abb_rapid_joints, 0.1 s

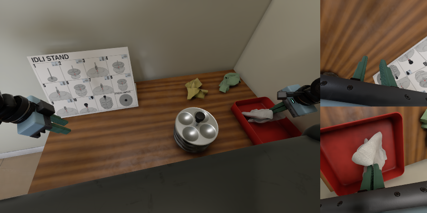R joints 106 99 -101 109 80 -63 103, 368 -572 108, 23 -5 -97, 97 0 23, 3. L joints 108 69 -91 124 90 -73 -12, 419 271 173, 12 -24 -96, 91 41 1, 29. Torso joints 456. Base. Camera 156 -14 563, 58 -12 -80, -20 -98 0
T_ROB_R: MoveAbsJ [106.5,99.1,-101.3,108.9,79.8,-62.7,102.6], vmax, fine, tool0;
T_ROB_R: g_MoveTo 2.7;
T_ROB_L: MoveAbsJ [108.2,69.3,-91.2,123.8,90.1,-72.7,-11.7], vmax, fine, tool0;
T_ROB_L: g_MoveTo 29.3;
Set_torso [456.1];
Set_base [0.0,0.0,0.0];

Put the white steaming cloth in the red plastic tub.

T_ROB_R: MoveAbsJ [107.4,102.0,-104.5,111.3,78.0,-59.2,102.8], vmax, fine, tool0;
T_ROB_R: g_MoveTo 4.5;
T_ROB_L: MoveAbsJ [108.4,69.3,-91.1,123.8,90.2,-72.9,-11.6], vmax, fine, tool0;
Set_base [0.0,0.1,0.0];
